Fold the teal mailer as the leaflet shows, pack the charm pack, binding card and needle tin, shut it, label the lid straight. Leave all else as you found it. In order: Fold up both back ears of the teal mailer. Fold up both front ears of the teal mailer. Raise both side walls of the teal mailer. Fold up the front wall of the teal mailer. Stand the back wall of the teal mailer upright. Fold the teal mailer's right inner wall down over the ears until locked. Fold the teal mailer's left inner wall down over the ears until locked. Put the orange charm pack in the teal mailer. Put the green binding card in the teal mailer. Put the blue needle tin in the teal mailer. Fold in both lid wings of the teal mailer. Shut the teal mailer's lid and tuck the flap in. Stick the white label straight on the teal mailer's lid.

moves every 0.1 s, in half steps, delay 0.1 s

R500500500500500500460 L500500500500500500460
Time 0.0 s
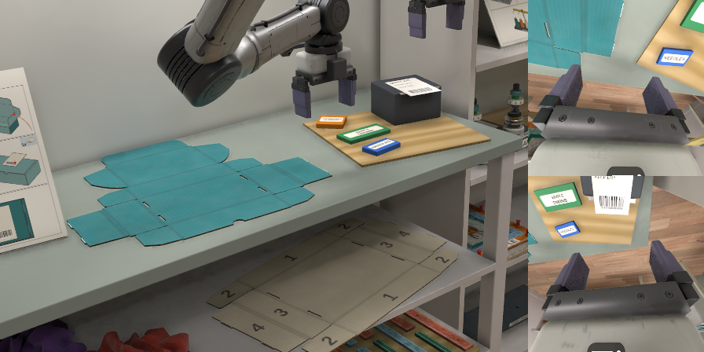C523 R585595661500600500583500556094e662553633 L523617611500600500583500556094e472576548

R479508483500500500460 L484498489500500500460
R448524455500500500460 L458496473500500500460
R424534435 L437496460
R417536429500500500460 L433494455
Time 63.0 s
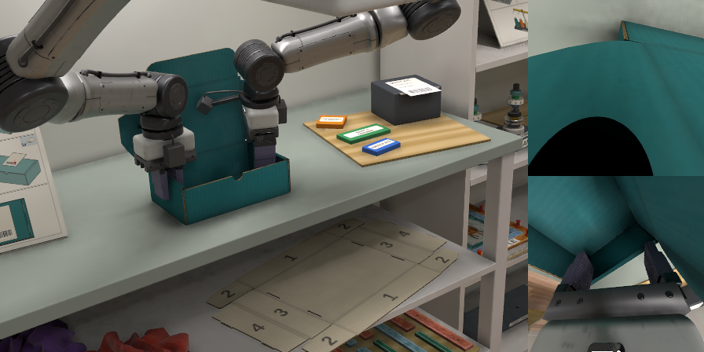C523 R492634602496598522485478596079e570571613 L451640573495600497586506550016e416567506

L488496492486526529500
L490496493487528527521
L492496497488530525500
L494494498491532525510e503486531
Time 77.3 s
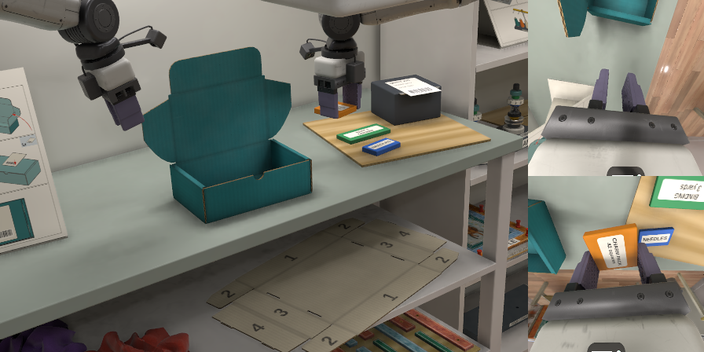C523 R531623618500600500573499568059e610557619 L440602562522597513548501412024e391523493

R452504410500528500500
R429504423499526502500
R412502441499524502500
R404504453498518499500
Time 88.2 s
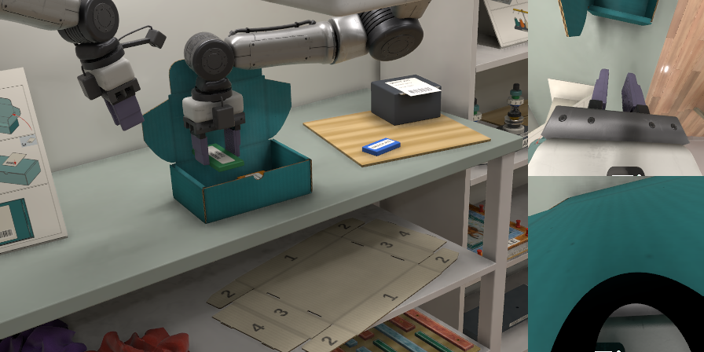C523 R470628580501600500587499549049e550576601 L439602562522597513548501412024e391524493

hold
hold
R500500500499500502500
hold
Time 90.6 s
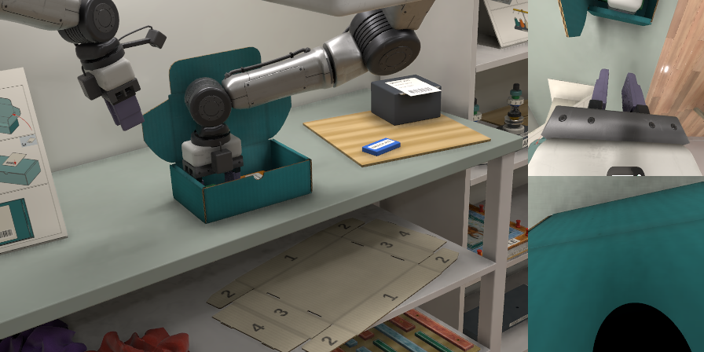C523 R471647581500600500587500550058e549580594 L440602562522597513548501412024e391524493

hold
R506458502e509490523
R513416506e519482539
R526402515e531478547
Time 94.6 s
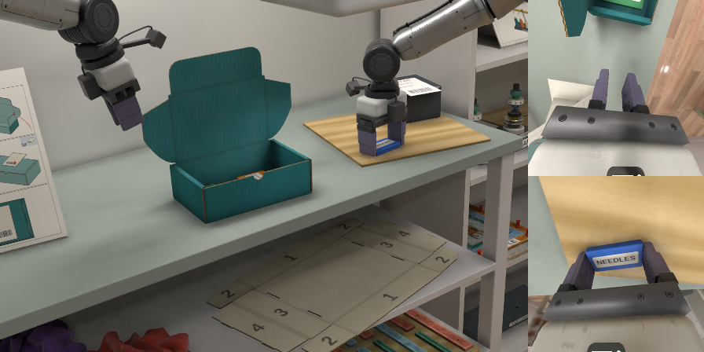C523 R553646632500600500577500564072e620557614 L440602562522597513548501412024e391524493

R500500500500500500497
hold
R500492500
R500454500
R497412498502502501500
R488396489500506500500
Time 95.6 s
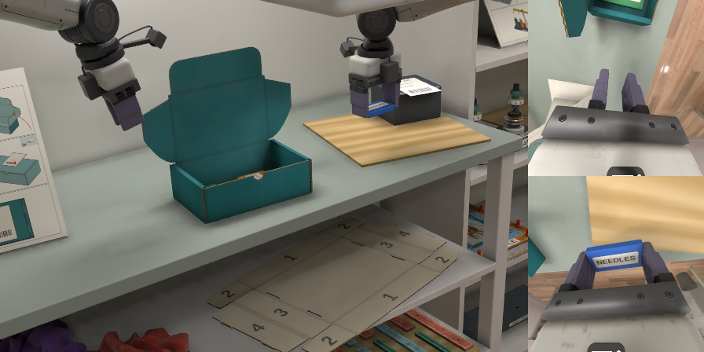C523 R546623624500600501580500560072e621552617 L440602562522597513548501412024e391524493

R421498420498508499500
R421502420499508502500
R420502422499508502500
R418504425500508500500
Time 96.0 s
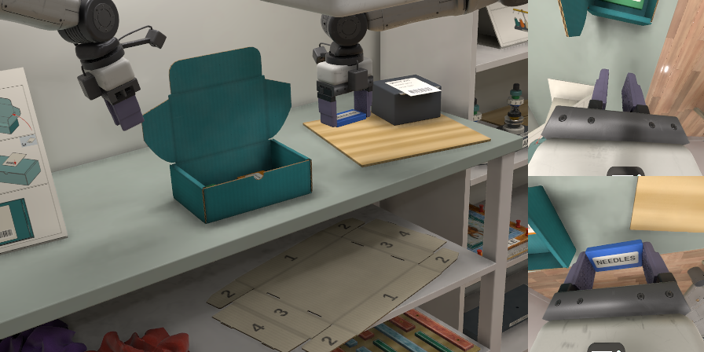C523 R529623607500600500584500555072e606563616 L440602562522597513548501412024e391524493

R415504429500508500500e410548483
R414506428500506500500e407544481
R412508434500504500500e406542475
R409518446e404538471
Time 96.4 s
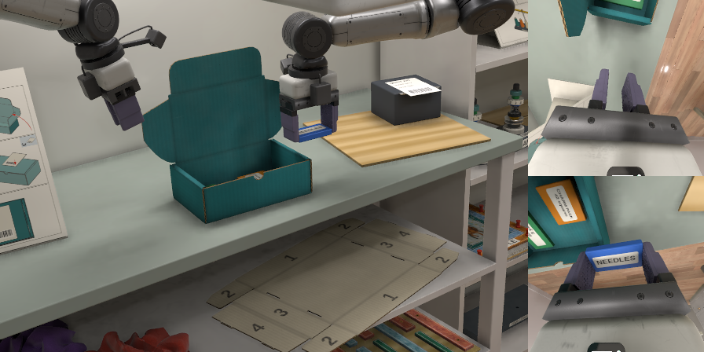C523 R510624592500600500587500550072e587573611 L440602562522597513548501412024e391524493

R412524463e411528471
R443518481e443514481
R480506494
hold
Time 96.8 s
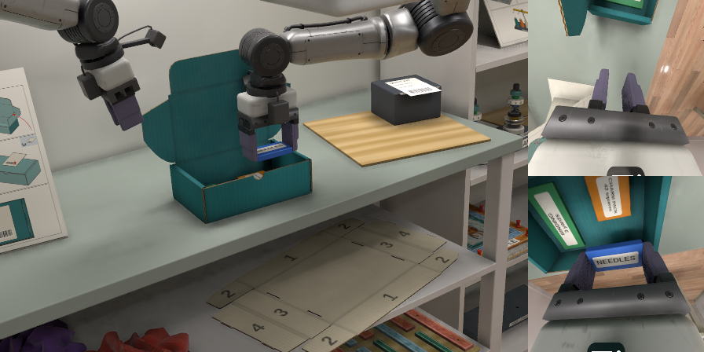C523 R495628584500600500587500550072e574577607 L439602562522597513548501412024e391523493

hold
hold
hold
R501536498500500500490
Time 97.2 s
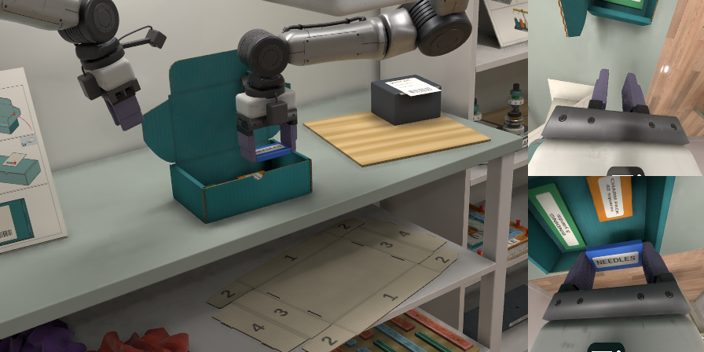C523 R496628585500600500587500550072e574577607 L440602562522597513548501412024e391523493

R501574498500500500490
R502590497500500500490
R501584498500500500510
R500552500500500500507
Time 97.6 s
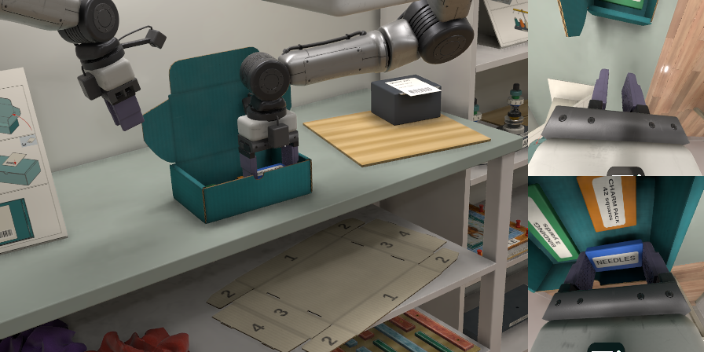C523 R496643584500600500587500550072e574581602 L440602562522597513548501412024e391523493

hold
hold
hold
hold
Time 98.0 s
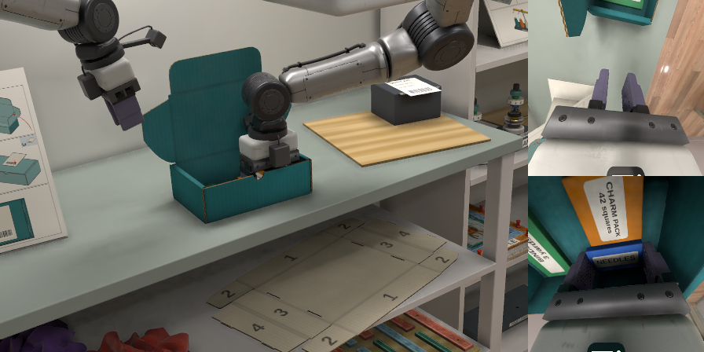C523 R496647584501600500587500550079e574582601 L440602562522597513548501412024e391523493

hold
hold
R500456500e504488519
R500414500502498501500e506478531
R501408506501488503500e508474534
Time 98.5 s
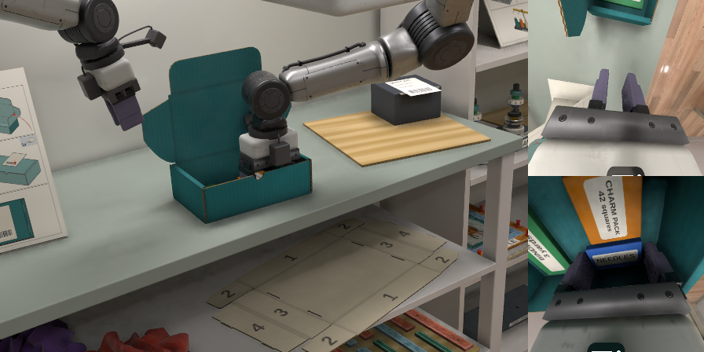C523 R496641584500600500587500550079e574579604 L440603562522597513548500412024e391524493

R502428504499476504460e508474532
R507442507501468506460e509472533
R511448509503466507460
R515454513501464506460
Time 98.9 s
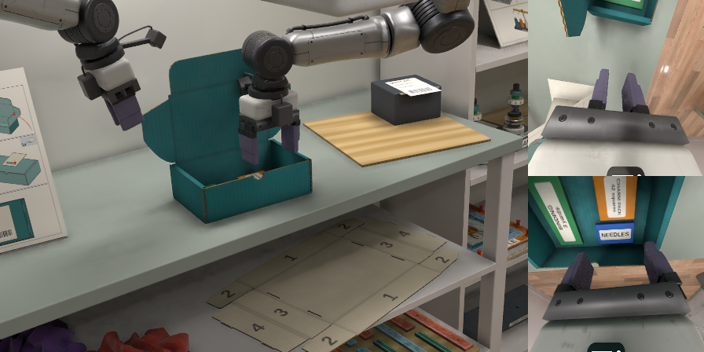C523 R497626585496600501576502565071e577574611 L440602562522597513548501412024e391523493

R518458517501464506460
R522460522501464506467
R525462524501464506500
R527466525503464507500
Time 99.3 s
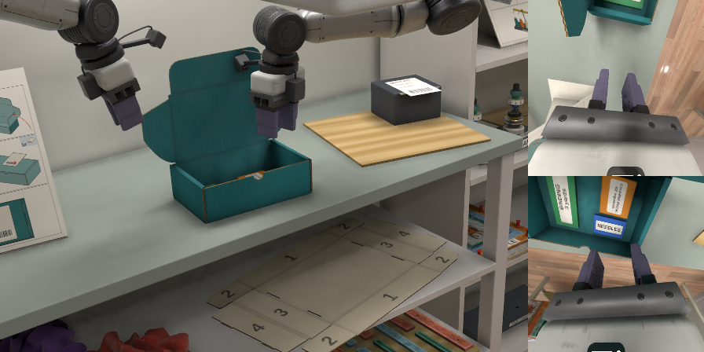C523 R501617589492600500556504583035e583567618 L440602562522597513548501412024e391524493

R528468523503464507500
R529468524501464506500
R528468526501464506500
R528466526501466506500
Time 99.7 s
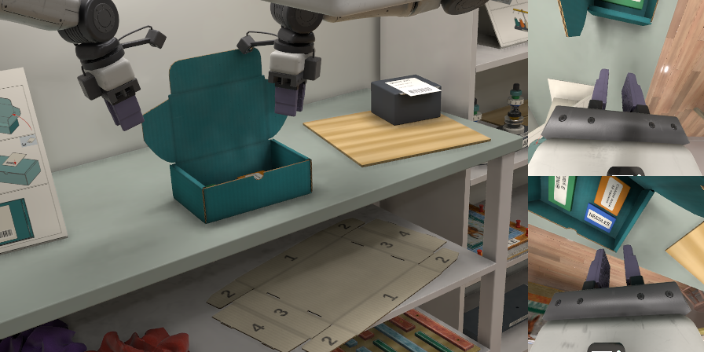C523 R507610595487599499532505595024e591559623 L440602562522597513548501412024e391524493

R528466523501466506500 L501498503
R527468525503464507500 L504488512
R525468527502464508500 L508478524
R522468532500464507500e537452517 L508476532
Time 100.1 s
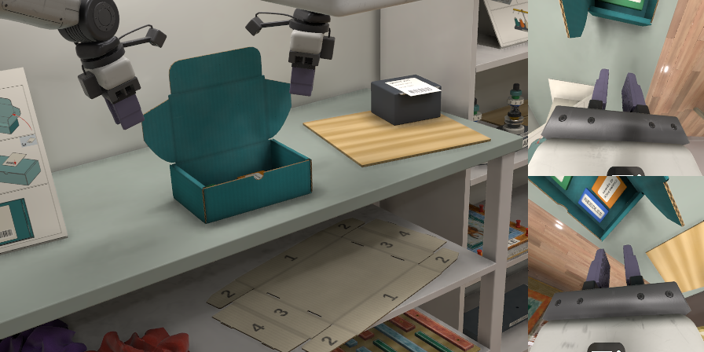C523 R513603600483598497506504600024e600550627 L440601564522597513548501412024e391523495

R516472537501464506500 L505480535
R503480543503464507500 L505488539
R492488545503466507500 L502496540
R481498543501466506500 L499504540
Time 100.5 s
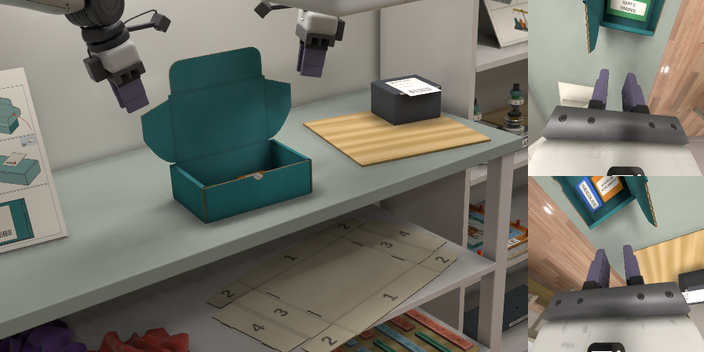C523 R515597608479598493479503598024e604543629 L442597572522597513548501412024e392522502

R474506543501464506500 L498506542
R465510544501466506500 L499508540
R465510542501472506500 L499508538500498500500
R475506527502482504500 L499506523
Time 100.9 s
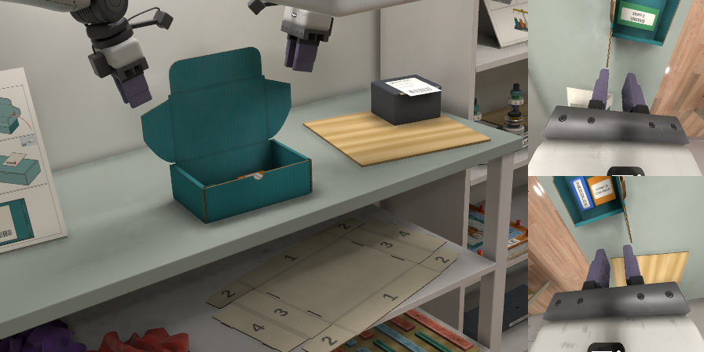C523 R509599618478597488455501589024e599542631 L441599581522597513548500413024e394524509

hold
L500500500
hold
hold
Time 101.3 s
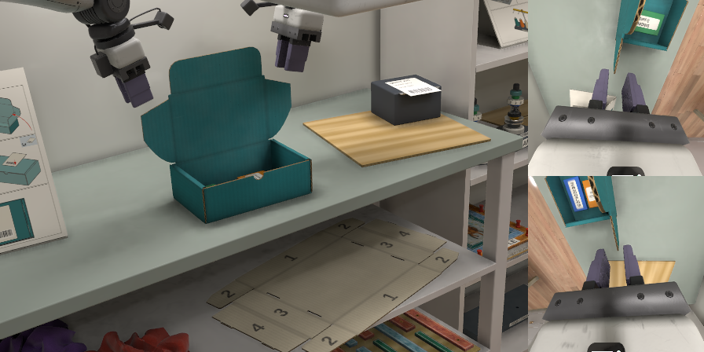C523 R507599620478597487450500587024e598542631 L441599583522597513549500413024e395524510

R500500500
hold
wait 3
R495526497 L505528503e505508511
R487552494 L512552508
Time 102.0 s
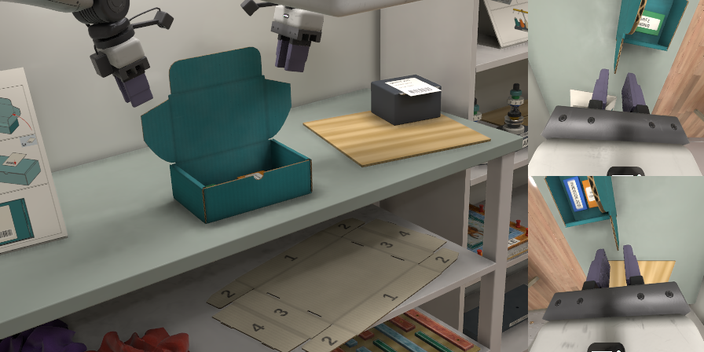C523 R507599620477597488451500587024e598543631 L441599583522597513549501413024e395525511

R487558491 L514558507500502500500
R490546493 L511546505
R495526497 L505526503
L502508501
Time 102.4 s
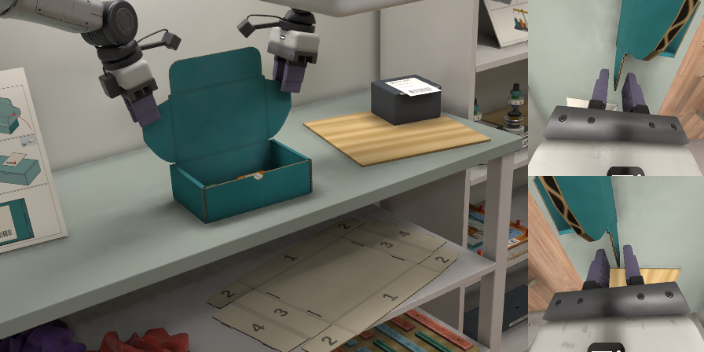C523 R505610618478597487451500587024e595548629 L444611584522597513548500412024e398530514

hold
R500498500500500500492 L500498500500500500492
R500500500
hold
hold
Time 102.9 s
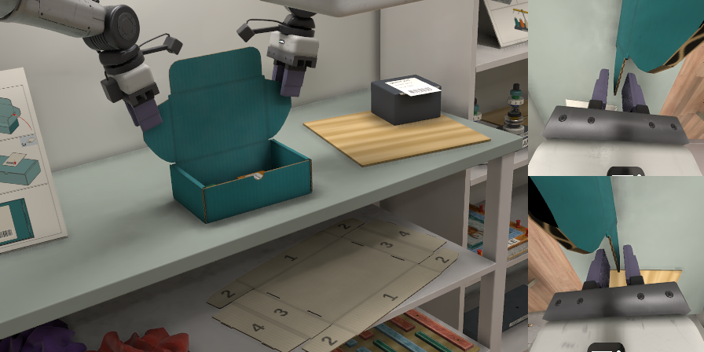C523 R505611618478597488451500587020e595548629 L444611584522597513548500412024e398530514

R500500500500500500493
L500500500500500500493
R500500500500500500497
L500500500500500500497
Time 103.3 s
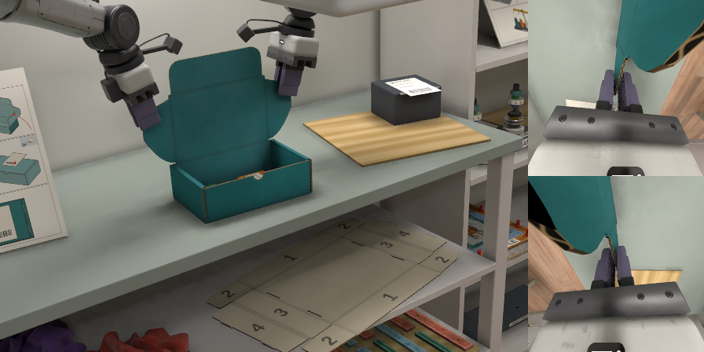C523 R505611618478597488451500587004e595548629 L444611584522597513548500412009e397530514

R500500500500500500497
L500500500500500500497
hold
hold
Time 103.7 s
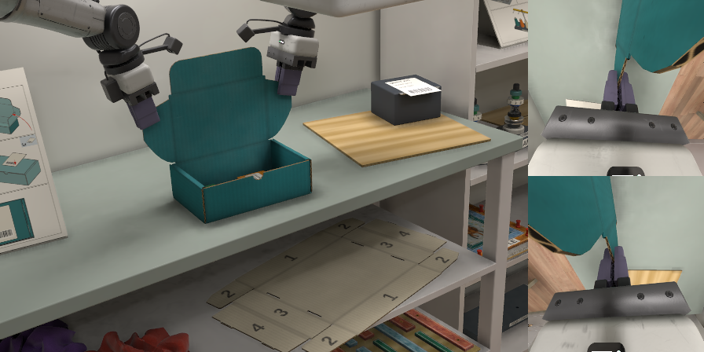C523 R505611618478597488451500587002e595548629 L444611584522597513548500412002e397530514

hold
hold
R502500494500516500500 L503500495500484500500
R505500489500532500500 L507500490500468500500
R507500483502538501500 L512502486502460501500
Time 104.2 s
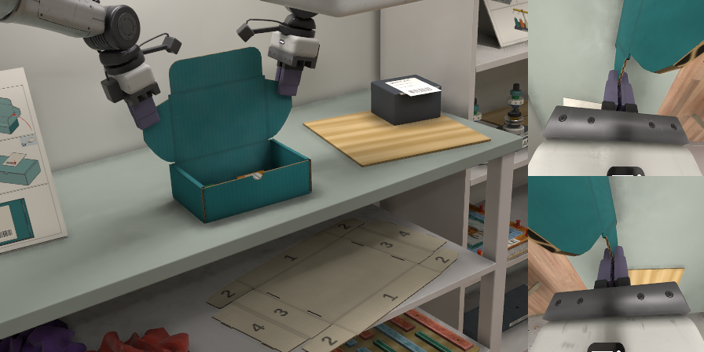C523 R505611617476597490461500592002e596549628 L444611583521597515558501419002e397531512

R506500484502538501500 L511502488502460501500
R504500483503540502500 L512502489503462502500
R502500482502540504500 L513502487504462501500
R503502481504538505500 L514502486506462502500
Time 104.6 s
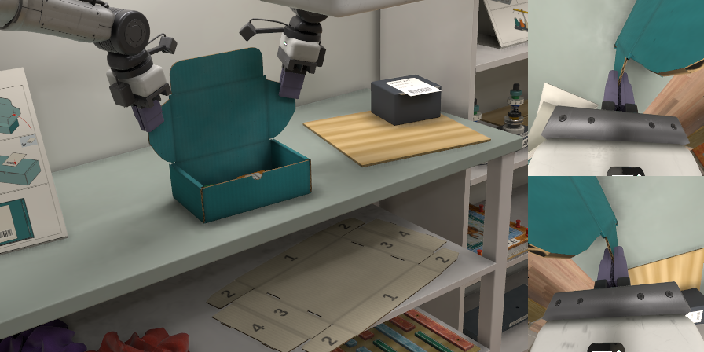C523 R506611614473596500489497599002e598552626 L447611581514596523579503439002e397534509

R502502482504538505500e506518487 L515502488506462502500
R501502481506538506500e502520487 L515504488508462503500
R501504481507538507500 L517504490509462501500
R500504478506538509500 L517506490509462501500
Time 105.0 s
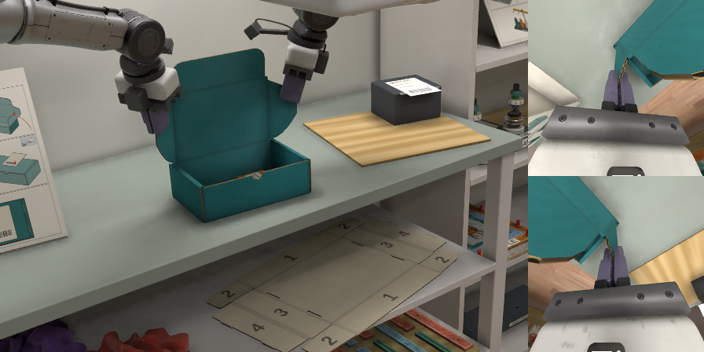C523 R507611610470595512517493598002e599557623 L450611578505595532593507463002e398540505

R500506478506536509500 L517506490511464502500e511530491
R499506480508536510500 L517506490512464501500e513530492
R499506480508536510500 L518508491512464501500
R499508480507536512500 L518508491513464502500
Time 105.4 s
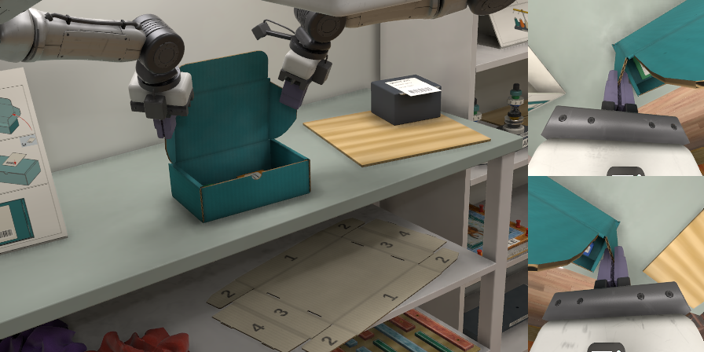C523 R507612606469591526544490589002e599564617 L453612576495591540599510490002e400547502

R497510479508534513500 L518510491514464500500
R497510479509534516500 L517510492516466501500
R496510481509534516500 L517510492517466499500
R496510481508532517500 L517512492517466499500
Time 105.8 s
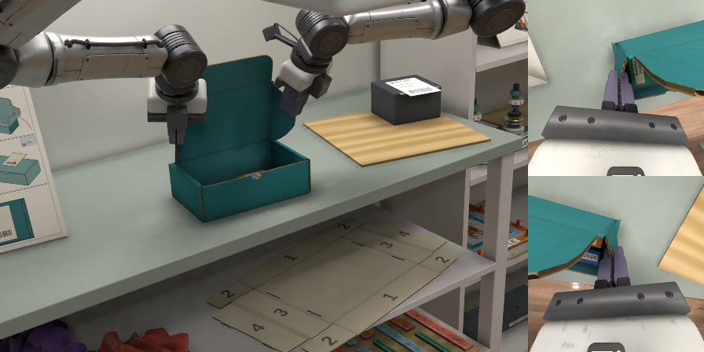C523 R506614601468586540566490574002e598572610 L457614574483586549598510517002e405556499

R496512481508532517500e495532465 L516512494518466498500e528540495
R497512483509532518500 L518514495520468499500
R495514482508530520500 L515514496520468499500
R497514483510530521500 L515514496521470497500
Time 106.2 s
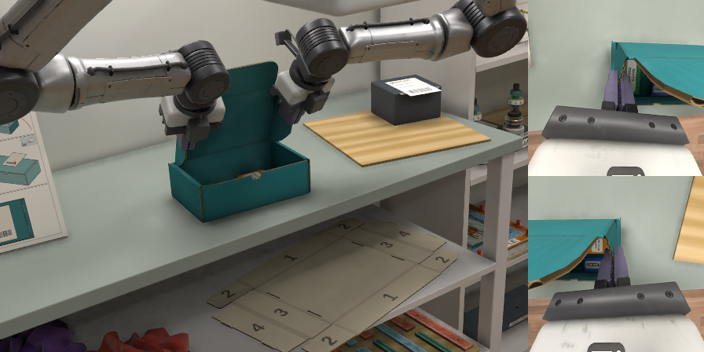C523 R505617598468578553583496556002e597579602 L461617573472578556591504541002e411565497

R497514483509528523500 L515514496523472498500
R498518484514522522500 L512518493525478502500
R502522487522514522500e505518467 L510522492529486507500e528532483
R507526486528504519500e509512475 L508526488529494514500e524526482
